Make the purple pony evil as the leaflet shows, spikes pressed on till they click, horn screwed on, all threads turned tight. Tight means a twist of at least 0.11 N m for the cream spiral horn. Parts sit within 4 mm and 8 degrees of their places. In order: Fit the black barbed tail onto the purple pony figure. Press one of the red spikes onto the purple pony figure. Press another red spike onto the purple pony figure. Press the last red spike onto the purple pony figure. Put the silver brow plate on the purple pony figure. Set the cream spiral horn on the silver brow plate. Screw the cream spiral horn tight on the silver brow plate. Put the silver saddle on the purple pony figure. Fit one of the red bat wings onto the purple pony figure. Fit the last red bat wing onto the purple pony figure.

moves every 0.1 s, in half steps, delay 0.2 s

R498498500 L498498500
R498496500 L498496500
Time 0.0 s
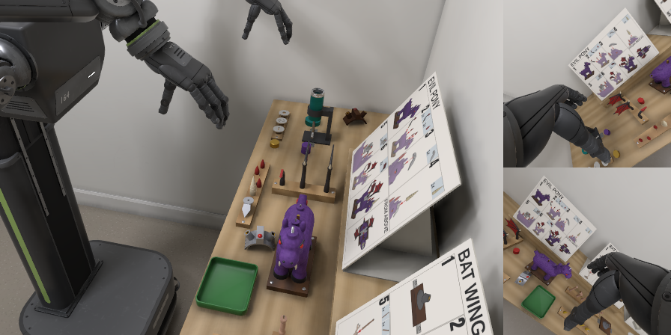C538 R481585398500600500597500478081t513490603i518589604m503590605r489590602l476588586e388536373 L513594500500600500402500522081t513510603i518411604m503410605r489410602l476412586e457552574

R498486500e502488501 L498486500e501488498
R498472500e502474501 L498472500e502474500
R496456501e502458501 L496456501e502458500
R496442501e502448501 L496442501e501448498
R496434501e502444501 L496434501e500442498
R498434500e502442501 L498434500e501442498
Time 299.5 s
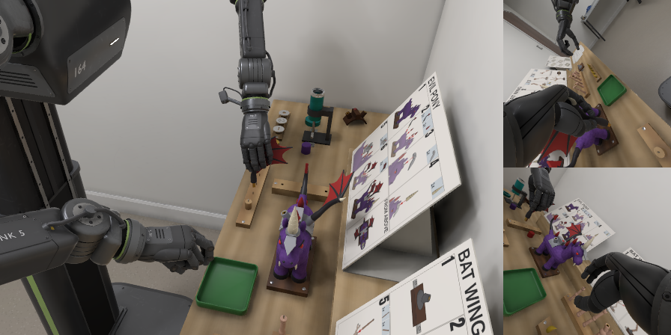C538 R480640367533594510590466527030t512518604i520561605m505561605r492534555l482533550e403570306 L507645442516598491515507599002t513468604i519451605m504454605r490457601l477456591e495563530

L497498497498496499500
L498498492495488497500
L499496488492478494500
L499494482487470491500
L500492477487464489500
L502492477484460486500
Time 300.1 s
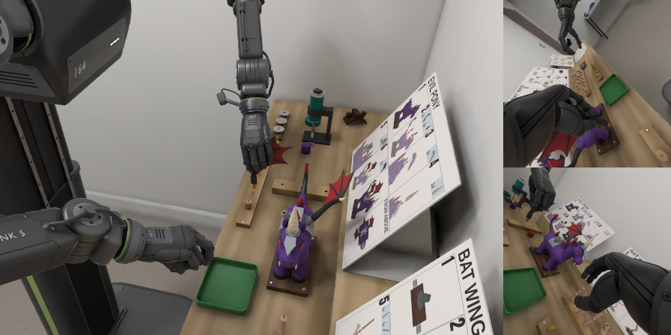C538 R480640367533594509590466527030t512518604i520561605m505561605r492534555l482533550e403570306 L507645440518598490510509599002t513468604i519452605m504454605r490457601l477456591e493566531

L504492474484456486500
L504492474481454484500
L503490472482454486500t501483493
L503490472481456484500
L503490470482456486500
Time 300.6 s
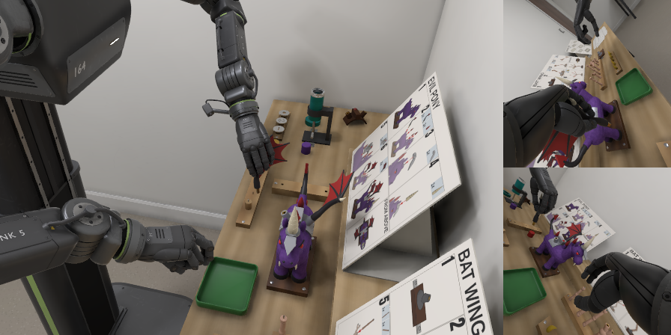C538 R480640367533594509590466527030t512518604i520561605m505561605r492534555l482533550e403570306 L508644435528595487485518597002t513468604i519452605m504454605r490457601l477456591e483580533

L503492470481456484500
L503492470482454486500
L503492470483454484500e453572456
L501492471484454486500e454570450
L501492471484456486500
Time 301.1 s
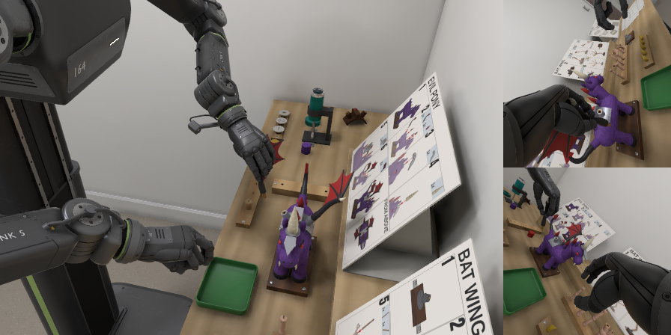C538 R480640367533594509590466527030t512518604i520561605m505561605r492534555l482533550e403570306 L509642430541590486460532586002t513468604i519452605m504454605r490457601l477456591e473595529

L500492469484456486500
L500492469484456486500
L502492468484456486500
L503492470484458486500
L503496472484462488500
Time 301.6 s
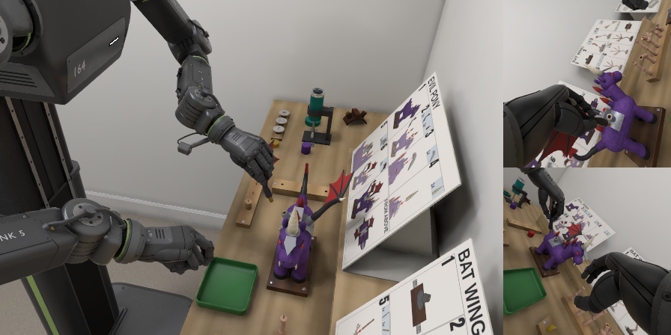C538 R480640367533594509590466527030t512518604i520561605m505561605r492534555l482533550e403570306 L510640424552585490440545566002t513468604i519452605m504454605r490457601l477456591e464608519

L505502478489470490500
L509512485492480494500
L511516493
hold
hold
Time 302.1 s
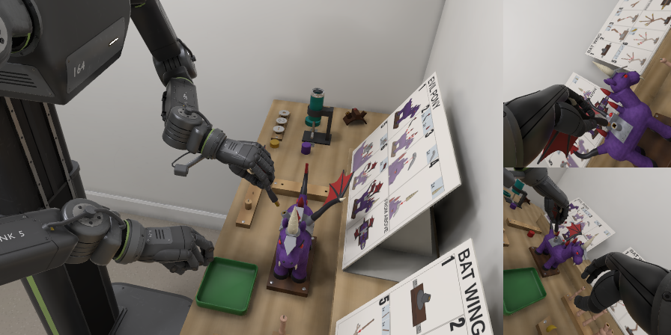C538 R480640367533594509590466527030t512518604i520561605m505561605r492534555l482533550e403570306 L512640419560580496430554547002t514468604i519452605m504454605r490457601l477456591e456617507

hold
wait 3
L499500502
L499500504
Lt501484494m500506497
hold
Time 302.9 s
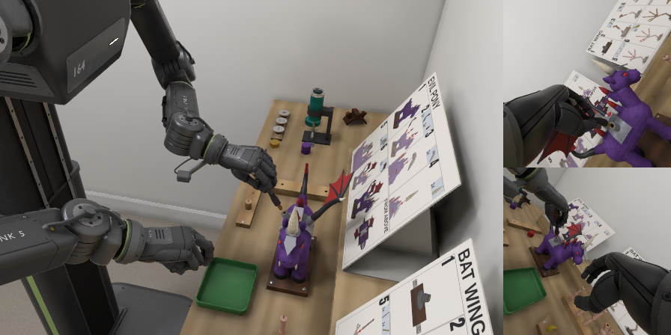C538 R480640367533594509590466527030t512518604i520561605m505561605r492534555l482533550e403570306 L513642418560580497430555545002t514468604i519452605m504454605r490457601l477456591e456617506

hold
Lt501486495i498511496m501504498r499500500
Lt501489496i498509497
hold
L501500502502502501500m500503498
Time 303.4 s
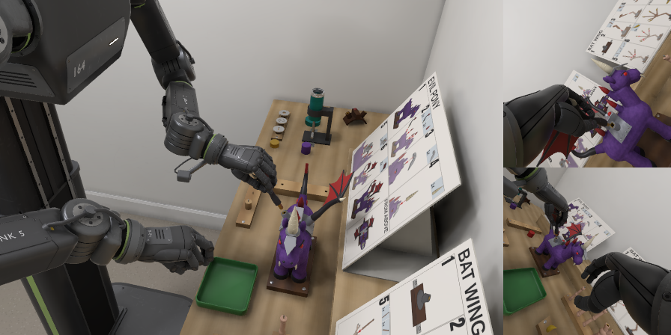C538 R480640367533594509590466527030t512518604i520561605m505561605r492534555l482533550e403570306 L513642419560580497430555545002t514468605i519452605m503455605r490458601l477456591e456617506

L502502501503506503500t500488496i499510496
L504504501503508503500
L506506500503508505500
L504506501t500487495r501501500
L504506501
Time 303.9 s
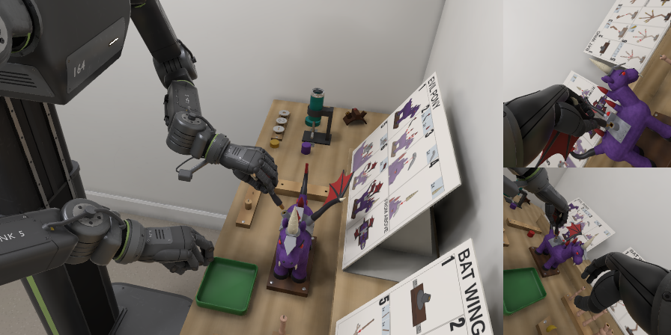C538 R480640367533594509590466527030t512518604i520561605m505561605r492534555l482533550e403570306 L514643419559580496430554547002t514468605i518452605m503455604r489458601l477456591e457617506

hold
Li499511495
hold
hold
L498498501
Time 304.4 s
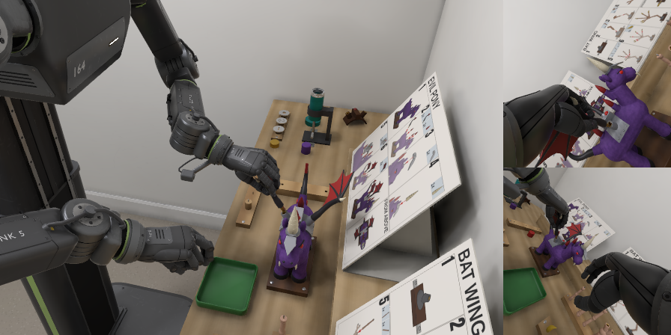C538 R480640367533594509590466527030t512518604i520561605m505561605r492534555l482533550e403570306 L514644418558581496430552549002t514468604i518452605m503455604r490459601l477456591e458616507

L496500499
hold
L496500499
L498500499
L500502500
L502502499e508498498
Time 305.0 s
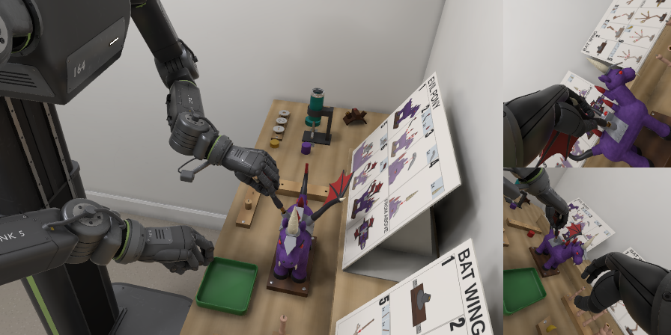C538 R480640367533594509590466527030t512518604i520561605m505561605r492534555l482533550e403570306 L514644418558581496430552549002t514468604i518452605m503455604r490459601l477456591e458617506

L502504501e508498500
hold
hold
hold
hold
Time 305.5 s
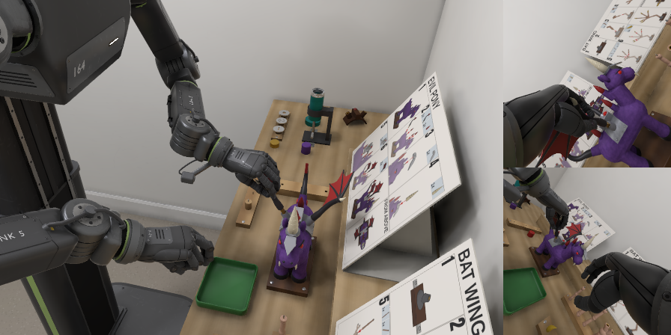C538 R480640367533594509590466527030t512518604i520561605m505561605r492534555l482533550e403570306 L515645418558581496430552549002t514468604i518452605m503455604r490459601l477456591e459616506

L499500502
L501502502500502500500
L503504503498504501500t499487495i499510496
L505506503
L507510502
L507512502500502500500
L506512500
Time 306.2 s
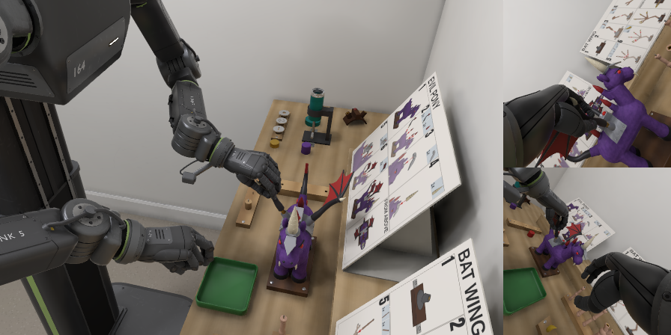C538 R480640367533594509590466527030t512518604i520561605m505561605r492534555l482533550e403570306 L515645418558582495431552550002t513468604i518452605m503455604r490458601l477456591e459616506

L504510501
hold
L501502502t500486495i499511496
Lt500485494i499511495
Li499512495m501504498
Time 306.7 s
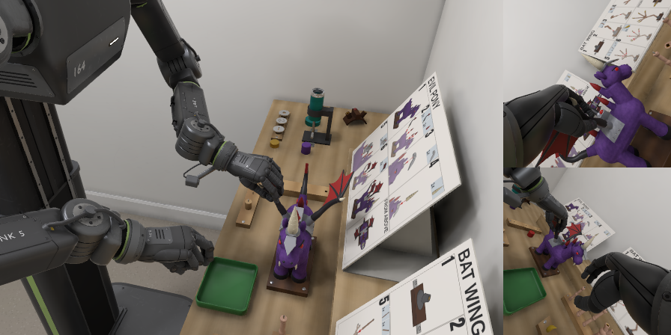C538 R480640367533594509590466527030t512518604i520561605m505561605r492534555l482533550e403570306 L517648418558582494431552550002t513468604i518452605m503455604r490458601l477456591e459616506

Lt500484494
hold
Lt500492497i500506498m500502499
Lt500499500i500501500m499500500
Lt500501500i500499500m500499500r500499500l500499500
Lt500501500i499498500m500498500r500498500l500498500
Lt500502500i500498500m500497500r500497500l500497500
Lt500502500i500497500m500497500r500496500l500496500
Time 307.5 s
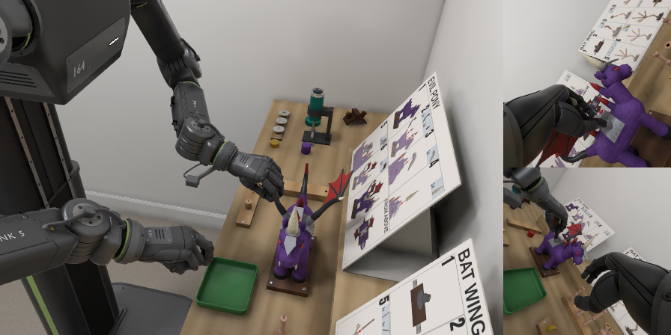C538 R480640367533594509590466527030t512518604i520561605m505561605r492534555l482533550e403570306 L517648418558582494431552550005t513470605i518450605m503454605r490458601l477456591e460616506

Lt500509499i500491500m500489500r500487500l499489500
Lt500514499i500486500m500486500r500484501l500482501
Lt499513500m500486501l500484501
Li500494500r500489500l501489500
hold
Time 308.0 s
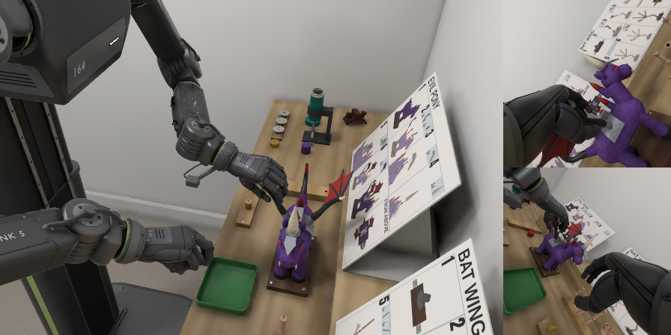C538 R480640367533594509590466527030t512518604i520561605m505561605r492534555l482533550e403570306 L517648418558582494431552550028t513480604i518439605m503441605r490444602l476441592e460616506

Lt500501500
Lr499498500l500499500
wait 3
L494490502
L486478504
L472456505
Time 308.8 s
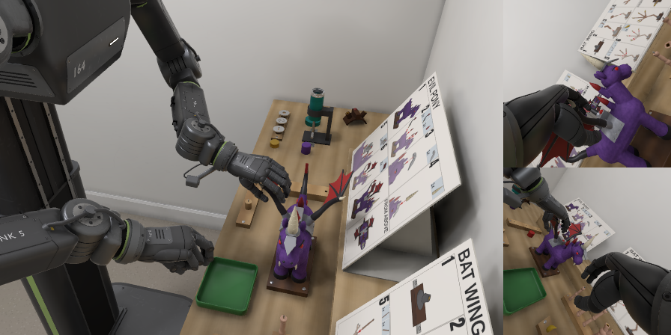C538 R480640367533594509590466527030t512518604i520561605m505561605r492534555l482533550e403570306 L517648418558582494431552550038t512486604i518435605m503436606r489435602l477433592e460616506

L461438508
L453422508e493496514
L451414509t500503500i500498500m500497500r500497500l500497500e481502507
L456408507t500507500i500493500m500493500r500493500l501496500e466510497
L464408505t500502500i500498500m500498500r500498500l500498500e450518484
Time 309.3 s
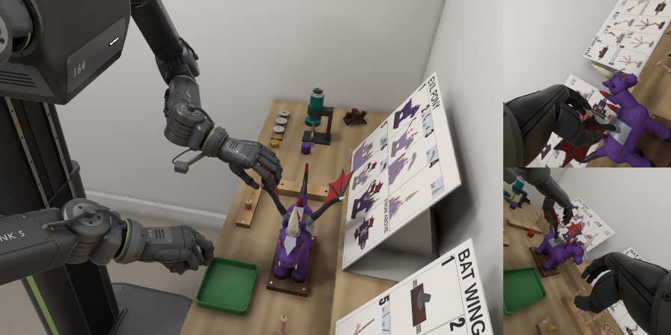C538 R480640367533594509590466527030t512518604i520561605m505561605r492534555l482533550e403570306 L512639418558582494431552550038t512486604i518435605m503436606r489435602l477433592e458616508

L478420504500500500500t500506500i500494500m500494500r500495500l500494500e455518479
L487440506t500507500i500493500m500493500r500494500l500493499e466514480
L495464503l500494499
hold
Li500499500
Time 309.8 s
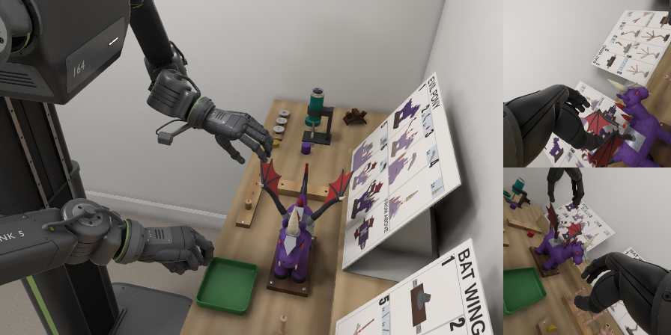C538 R480640367533594509590466527030t512518604i520561605m505561605r492534555l482533550e403570306 L505623419557582494431552551052t512493605i518428605m503428606r489428602l477425592e451618506

hold
hold
hold
hold
hold
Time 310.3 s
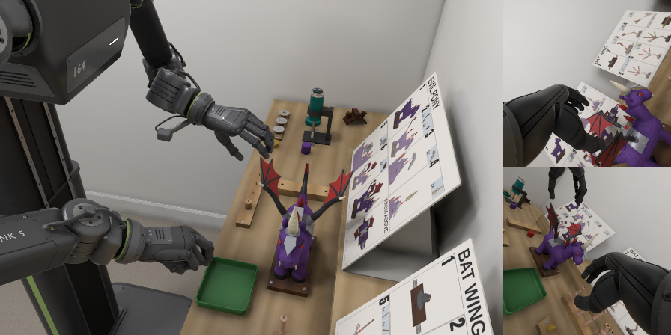C538 R480640367533594509590466527030t512518604i520561605m505561605r492534555l482533550e403570306 L505621419557582494431552550060t512497605i518424605m503424606r489425602l477423591e450619505

hold
hold
hold
hold
hold
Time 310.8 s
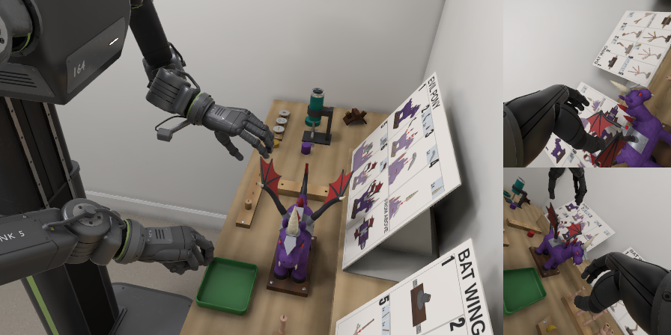C538 R480640367533594509590466527030t512518604i520561605m505561605r492534555l482533550e403570306 L505621419557582494431552550060t512497605i518424605m503424606r489425602l477423591e450619505

done
